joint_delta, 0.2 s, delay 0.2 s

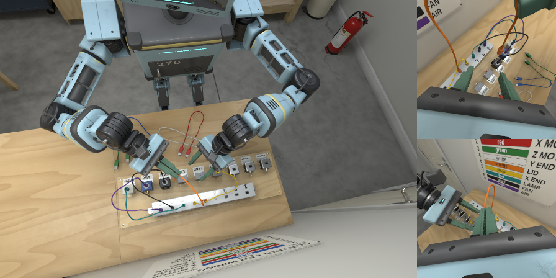R joints 91 38 -46 109 69 -67 13, 575 -89 1181, 57 64 -51, 75 -66 1, 2. L joints 112 28 -82 97 87 -57 8, 558 -14 1089, 31 -59 -75, -89 -46 0, 56. Torso joints 453. Base. Camera 706 -73 1847, -31 14 -94, 19 98 9

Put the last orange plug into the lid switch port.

R498500499500499501500498 L524473481549423499661500
